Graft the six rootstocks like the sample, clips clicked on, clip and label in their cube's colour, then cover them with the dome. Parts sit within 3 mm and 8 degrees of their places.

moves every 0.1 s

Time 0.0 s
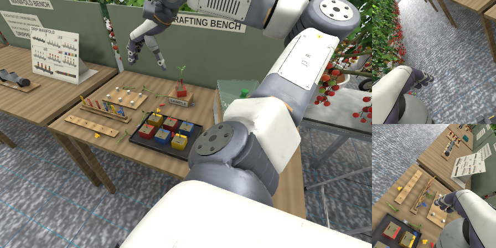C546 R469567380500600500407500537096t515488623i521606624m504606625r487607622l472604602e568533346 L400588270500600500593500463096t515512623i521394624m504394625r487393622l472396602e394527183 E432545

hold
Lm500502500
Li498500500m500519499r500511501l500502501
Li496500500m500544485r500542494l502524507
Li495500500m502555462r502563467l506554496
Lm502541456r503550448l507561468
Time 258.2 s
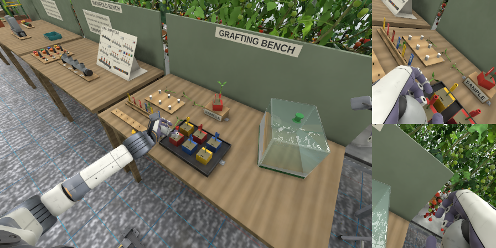C546 R622584325527592529562460567019t516523606i517571607m506544574r490540566l479539559e639573227 L485638377574557536549491413022t517479607i517427607m506457574r490460566l479461559e402621281 E515545

L437508527481490526500e481465533
L438510528481490526500e492471530
L439513528481490526500e500476530
L439515529481489525500e508480530
L441518529481489526500e515484531
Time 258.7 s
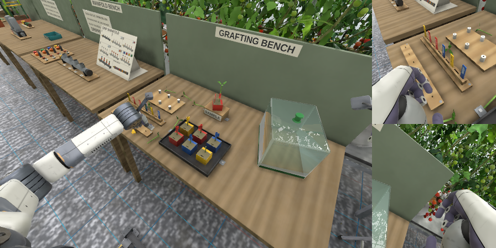C546 R622584325527592529562460567019t516523606i517571607m506544574r490540566l479539559e639573227 L454645390537590522567490426022t517479607i517427607m506457574r490460566l479461559e398607296 E515545

L444520529481489526500
L452523526483490525500
L461525522485491522500
L475525514489494516500
L487523508494497510500
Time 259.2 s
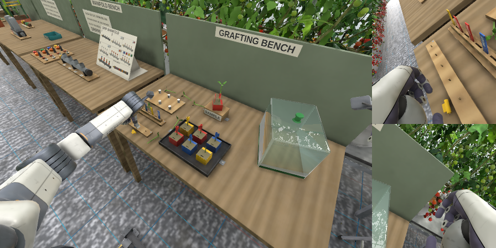C546 R622584325527592529562460567019t516523606i517571607m506544574r490540566l479539559e638573227 L434655399505600502578498437022t517479607i517427607m506457574r490460566l479461559e410603309 E515545

L495516503
hold
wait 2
L501500500
hold
L501501500
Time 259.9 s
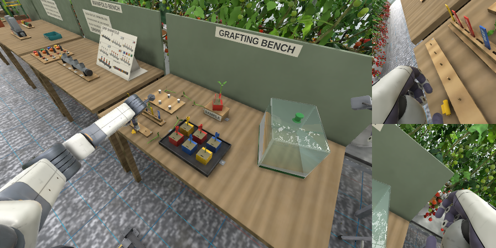C546 R622584325527592529562460567019t516523606i517571607m506544574r490540566l479539559e639573227 L432659400500600500578500438022t517479607i517427607m506457574r490460566l479461559e412604310 E515545

L500507500
L499514500
L499520500
L500522500500499501500
L500521500
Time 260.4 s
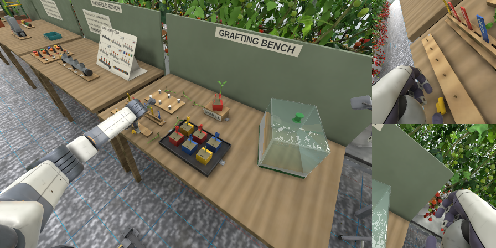C546 R622584325527592529562460567019t516523606i517571607m506544574r490540566l479539559e639573227 L432665400500600500579500438022t517479607i517427607m506457574r490460566l479461559e414606310 E515545

L501517499
L500512500
L500509500
hold
L500502500
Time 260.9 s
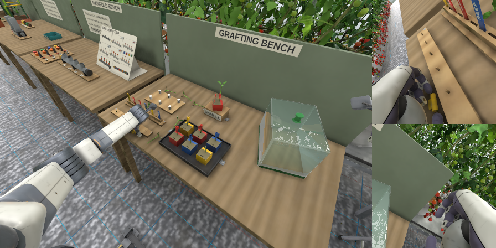C546 R622584325527592529562460567019t516523606i517571607m506544574r490540566l479539559e639573227 L432671400500600500579500439022t517479606i517427607m506457574r490460566l479461559e417608310 E515545

Li499499501
hold
Lt499500500
Lt500495500i500505501
hold
Li501505500
Li501505500
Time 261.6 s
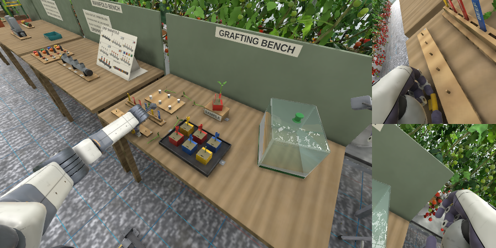C546 R622584325527592529562460567019t516523606i517571607m506544574r490540566l479539559e639573227 L432671400500600500579501439016t517475607i517431608m506457574r490460566l479461559e417608310 E515545

Lt500499500i500505500
Lt500503500i499500500
Lt500500499i500501499r500500499
Lt500498499i500502499m500500497r500500497l500500497
hold
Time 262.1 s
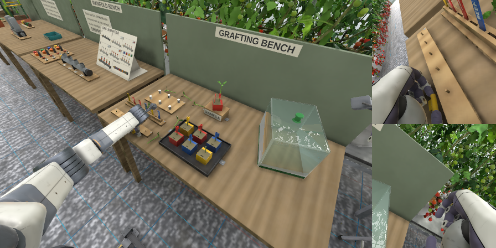C546 R622584325527592529562460567019t516523606i517571607m506544574r490540566l479539559e639573227 L432671400500600500579500439014t517474606i517434607m506457572r490460564l479461558e417608310 E515545

L500499500t500497499i500504499m500500497r500500497l501500497
L500498500i501504499m500500497r500500497l501499498
L500497500m500500497r500500497l501499498
L500494500t500498500m500500497r500500497l500500498
L500491500t500499500m500500497r500499498l500500498
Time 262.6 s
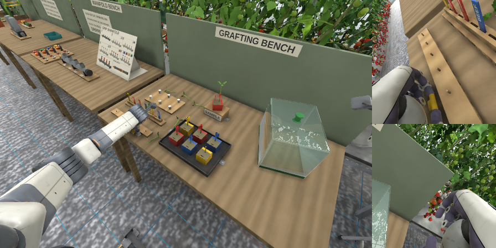C546 R622584325527592529562460567019t516523606i517571607m506544574r490540566l479539559e639573227 L432669400500600500579500439012t517473606i518435607m506457568r490460560l479460554e416607309 E515545

L500488500i500502500m500499498l500499499e494494502
L500486500m500499500r500498500
L500485501l500500501
L499487500i500503499
L500490500
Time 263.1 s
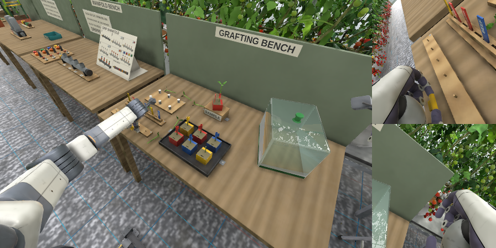C546 R622584325527592529562460567019t516523606i517571607m506544574r490540566l479539559e639573227 L432663400500600500579501439013t517473606i517435608m506456567r490458560l479460554e414605310 E515545

hold
hold
hold
L504490498500504500500
L510478494500508500500
L521468487500517500500
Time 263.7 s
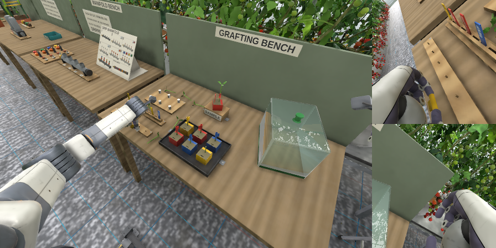C546 R622584325527592529562460567019t516523606i517571607m506544574r490540566l479539559e639573227 L434659399500600500576501435013t517473606i517435608m506456567r490458560l479460554e411604309 E515545

L532465480501526501500
L543465474501532501500
L550469470501534502500e480490493
L554474469500535501500
L556479467500535501500i501504499
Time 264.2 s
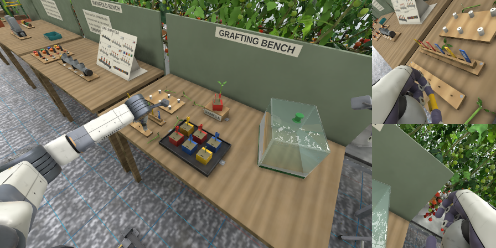C546 R622584325527592529562460567019t516523606i517571607m506544574r490540566l479539559e639573227 L454643387498600503536503407013t517473606i517435608m506456567r490458560l479460554e402600306 E515545

L557484466500534501500i501504498
L558488465501533501500m500500499r499500499l500499499
L558493466501533501500t500498499r499500498
L559497466500533501500m500500498l500499498e510501506
L560501466500533501500e513502508
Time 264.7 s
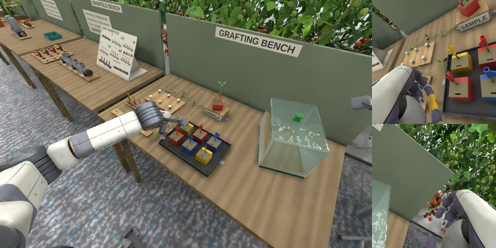C546 R622584325527592529562460567019t516523606i517571607m506544574r490540566l479539559e639573227 L481638371497600505481505402013t517473606i518435607m506456566r490458558l478459553e403601307 E515545

L559504466501533501500r500499499
L558509465501533501500
L557512466501532501500
L557517466500532501500
L556521467500533500500
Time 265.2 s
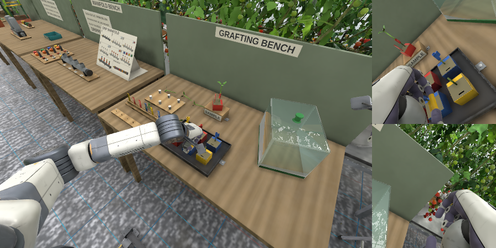C546 R622584325527592529562460567019t516523606i517571607m506544574r490540566l479539559e639573227 L509643354498600508433504426013t517473606i518435607m506456565r490457557l478459552e414605310 E515545

L554526468500533500500e528506509
L550531470501533501500
L545535473501532501500
L539538477501529501500
L530538483500524500500
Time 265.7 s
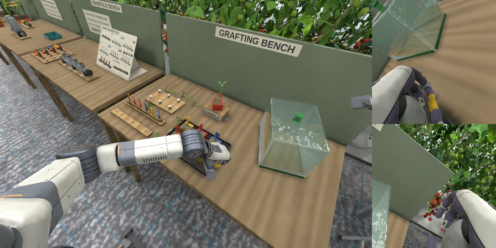C546 R622584325527592529562460567019t516523606i517571607m506544574r490540566l479539559e639573227 L533657340501600509404503471013t517473606i518435607m506456565r490457557l478459552e428607314 E515545

L520535489500518500500
L510527494500510500500
L505520497
L501511498
hold
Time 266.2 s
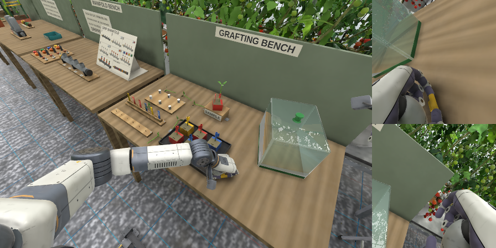C546 R622584325527592529562460567019t516523606i517571607m506544574r490540566l479539559e639573227 L538670337502600509401503487013t517473606i518435607m506456565r490457557l478459552e434610313 E515545

hold
L500500501
hold
Lt500499500i500502500
Lt500501500i500501500
Lt500502500i500498500
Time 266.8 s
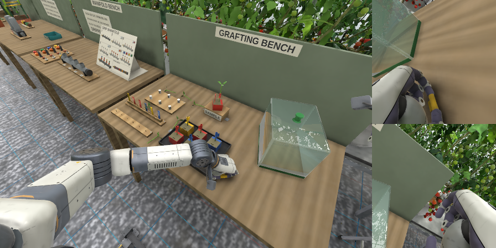C546 R622584325527592529562460567019t516523606i517571607m506544574r490540566l479539559e639573227 L538670337502600509401503487014t517473607i518434608m506456565r490457557l478459552e434610313 E515545

Lt500504500i500496499
Lt499509500i499490499m500500502r500500502l500500502
Li499491500m500501505r500502504l500501504
Lt499505500m500500506r500500504
Li499499501m500500506r500502506l501502503
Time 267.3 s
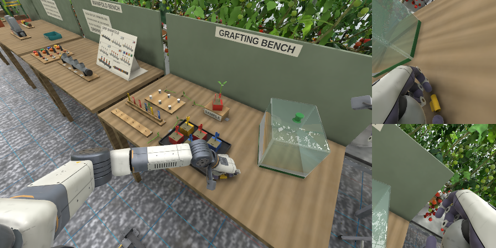C546 R622584325527592529562460567019t516523606i517571607m506544574r490540566l479539559e639573227 L538670337502600509401503487028t516482607i517424607m506456570r490458562l478460556e434610313 E515545

Lm500500504l501501503
Ll501501503
L500493500m500500501
L500482500m500500501r500500501
L500471500500494500500
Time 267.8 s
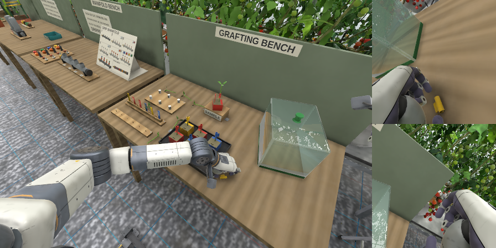C546 R622584325527592529562460567019t516523606i517571607m506544574r490540566l479539559e639573227 L538666337502600509401503487027t516482607i516425608m506456574r490460566l479461559e434609314 E515545

L500467500500483501500
L500472500501471502500
L501481500501462503500
L501491501501457503500e523519487
L501498501501455503500e530519486
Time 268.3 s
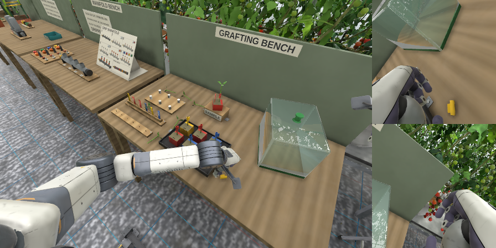C546 R622584325527592529562460567019t516523606i517571607m506544574r490540566l479539559e639573227 L538656337495599509417500444027t516482607i516425608m506456574r490460566l479461559e438613311 E515545

L500502502502455503500
L500504502502456503500
L500504501502459503500
L500504500501463503500
L500504500501470503500
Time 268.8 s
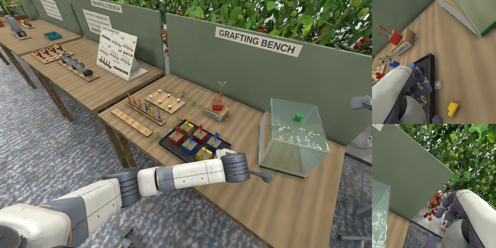C546 R622584325527592529562460567019t516523606i517571607m506544574r490540566l479539559e639573227 L538657338486599503477500403027t516482607i516425608m506456574r490460566l479461559e455621304 E515545

L500505500500478503500e524501494
L500504501500487502500
L500502501500494501500
hold
hold
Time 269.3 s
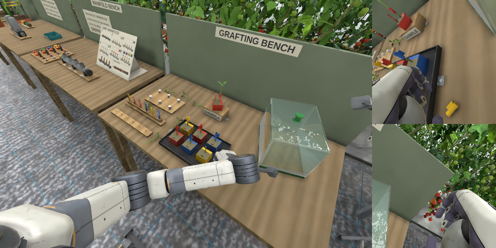C546 R622584325527592529562460567019t516523606i517571607m506544574r490540566l479539559e639573227 L538658338483599501494500400027t516482607i516425608m506456574r490460566l479461559e462621302 E515545

L500507499500498500500t501495500i501505500
L500514498501496501500
L500521497501496501500i501505500
L500522498t500498500i500503500
L500521499500499500500
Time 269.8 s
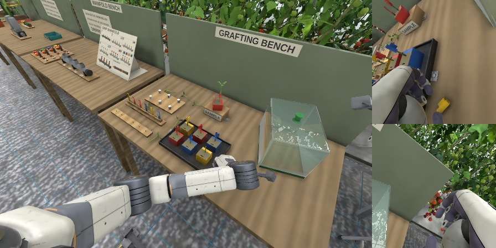C546 R622584325527592529562460567019t516523606i517571607m506544574r490540566l479539559e638573227 L537666337482598501498501400019t517477607i517431608m506456574r490460566l479461559e463623299 E515545

L499518500t500499500
L500514500t500500499i500502499
L500510500t500497499i501504498m500500497r500500497l500499498
Lt500499500i500501500m499500500r500500499l501500500
Lt500497500i500502500m500500499r500500499l500500499
